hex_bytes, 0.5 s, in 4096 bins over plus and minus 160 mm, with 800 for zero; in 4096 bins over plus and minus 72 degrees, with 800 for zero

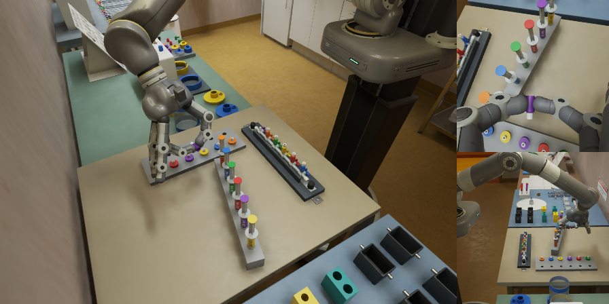R -95 442 461, 43 84 -33, -75 13 -65, 5, tips 0 -18 158, 30 113 167, 0 10 160, -30 109 169. Base. Camera 599, -3 70 71, 100 4 0

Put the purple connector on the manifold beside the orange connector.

84353C6E389584FB2DFFF8008107FA8007E88188007E57EE800787842800800800
